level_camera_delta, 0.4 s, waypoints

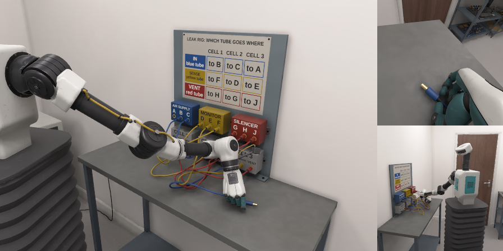R 210 638 862, 29 95 14, -8 17 -98, 7, tips 17 31 106, 18 61 107, 7 44 65, -10 41 58, -22 41 53. Base. Camera 636, 0 36 93, 100 -1 0

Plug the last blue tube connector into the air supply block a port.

R498505500500499501495t500501500i500497501m500500509r500499508l501498507 B500501500
